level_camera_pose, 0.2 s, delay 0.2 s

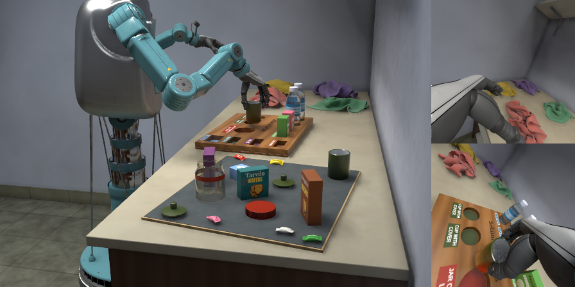R 135 374 1781, 1 100 -2, 89 0 46, 51, tips 15 12 125, 24 78 125, 6 77 125. L 30 237 2343, 74 57 -36, -44 0 -90, 96, tips 15 12 123, 21 -106 124, 4 -106 125. Base. Camera 484, -1 28 96, 100 2 0
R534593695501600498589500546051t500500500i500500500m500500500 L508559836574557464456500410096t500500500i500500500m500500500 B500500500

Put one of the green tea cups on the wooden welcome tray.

R538593719501600498577501564036t501514499i499492499m500493499 L507559836574557464456500410096
